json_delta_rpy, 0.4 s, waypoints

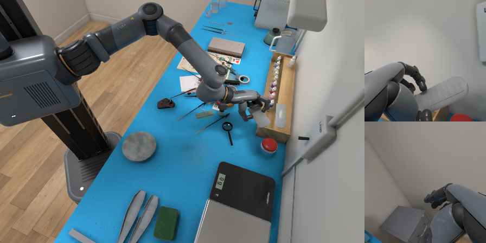R 512 -191 279, 43 74 -52, 85 -53 -5, 96, tips 17 -13 122, 29 106 123, 6 107 125, -18 107 121. L 460 746 163, 53 38 -76, 2 -90 -43, 19, tips 17 -22 107, 26 -71 109, 6 -45 66, -13 -42 59. Camera 777 290 774, -54 24 -81, 41 91 0

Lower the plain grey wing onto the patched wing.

{"right": {"position": {"x": -0.3, "y": -0.1, "z": 0.2}, "thumb": {"thumb_x": 0.0, "thumb_y": 0.1, "thumb_z": 0.0}, "index": {"index_x": 0.0, "index_y": -0.1, "index_z": 0.0}, "middle": {"middle_x": 0.0, "middle_y": -0.1, "middle_z": 0.0}, "ring": {"ring_x": 0.0, "ring_y": -0.1, "ring_z": 0.0}}, "left": {"position": {"x": -26.0, "y": 133.0, "z": -46.2}, "rotation": {"roll": 5.7, "pitch": 18.1, "yaw": -18.6}, "grip": 0.04, "thumb": {"thumb_x": 0.5, "thumb_y": -2.7, "thumb_z": -0.8}, "index": {"index_x": 0.1, "index_y": 2.6, "index_z": -0.7}, "middle": {"middle_x": 0.0, "middle_y": 0.0, "middle_z": -0.1}, "ring": {"ring_x": 0.2, "ring_y": 0.6, "ring_z": 0.3}}}
